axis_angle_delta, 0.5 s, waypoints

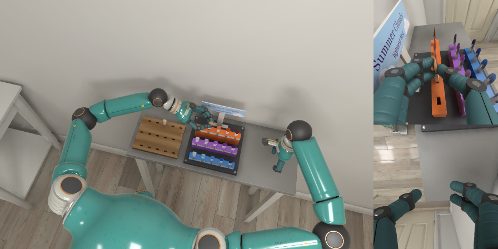R 454 -371 180, 1 0 -100, 99 11 1, 44, tips 0 -31 145, 12 30 146, -12 31 147. L 534 -87 132, 9 -88 -47, -99 -3 -12, 0, tips 0 9 145, 12 -9 146, -12 -8 147. Base. Camera -31 -174 1198, 44 14 -89, 34 -94 2

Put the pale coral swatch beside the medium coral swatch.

right position: 0.0 0.0 -0.1; rotation: 0.12 0.99 0.11 0.1; gripper: 4.5; thumb: 0.0 0.0 0.0; index: 0.0 0.0 0.0; middle: 0.0 0.0 0.0
left position: -0.2 0.0 -0.7; rotation: -0.30 -0.95 0.01 2.6; gripper: 0.0; thumb: 0.0 -0.8 -0.4; index: 0.0 0.6 -0.2; middle: 0.0 0.6 -0.2
base: 0.0 0.0 0.0
